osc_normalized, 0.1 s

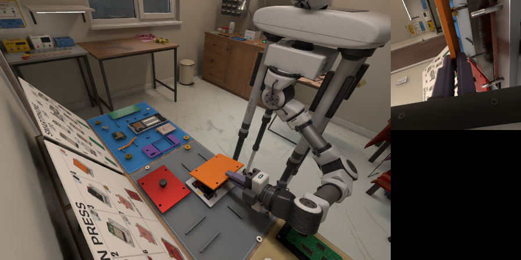R 610 79 80, 0 -96 -27, 0 27 -96, 6. Base. Camera 975 260 556, -57 -55 -61, -73 68 7

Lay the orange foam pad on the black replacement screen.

[0.003, 0.006, -0.004, 0.000, 0.000, 0.000, 0.88, 0.000, 0.000, 0.000]
